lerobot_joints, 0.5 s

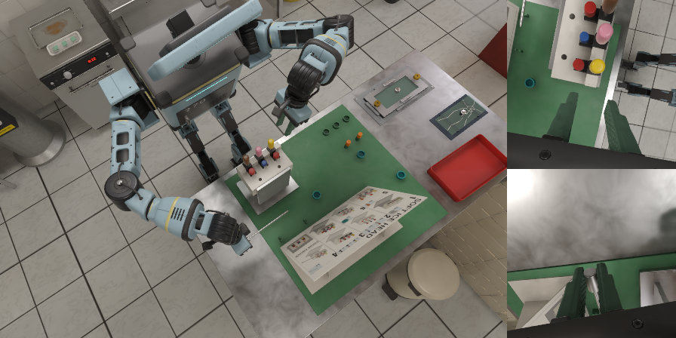R joints 122 29 -100 70 -78 75 -52, 639 -180 130, 14 17 -98, -99 -1 -14, 15. L joints 135 37 -80 99 119 -94 -21, 447 117 319, 0 -28 -96, -100 0 0, 34. Torso joints 440. Base. Camera 826 -195 1180, -34 16 -93, 56 82 -6
{"right_j1.pos": 121.9, "right_j2.pos": 29.4, "right_j3.pos": -99.6, "right_j4.pos": 70.0, "right_j5.pos": -78.2, "right_j6.pos": 75.4, "right_j7.pos": -52.1, "right_grip.pos": 13, "left_j1.pos": 135.2, "left_j2.pos": 37.3, "left_j3.pos": -80.3, "left_j4.pos": 99.5, "left_j5.pos": 118.8, "left_j6.pos": -94.0, "left_j7.pos": -21.4, "left_grip.pos": 31, "t1.pos": 440.0, "forward.pos": 0.0, "left.pos": 0.0, "turn_left.pos": 0.0}

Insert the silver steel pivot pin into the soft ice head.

{"right_j1.pos": 129.6, "right_j2.pos": 48.5, "right_j3.pos": -98.5, "right_j4.pos": 91.3, "right_j5.pos": -76.8, "right_j6.pos": 81.6, "right_j7.pos": -48.7, "right_grip.pos": 0, "left_j1.pos": 135.3, "left_j2.pos": 37.2, "left_j3.pos": -80.3, "left_j4.pos": 99.5, "left_j5.pos": 118.8, "left_j6.pos": -94.1, "left_j7.pos": -21.3, "left_grip.pos": 31, "t1.pos": 439.6, "forward.pos": -0.1, "left.pos": 0.0, "turn_left.pos": 0.0}
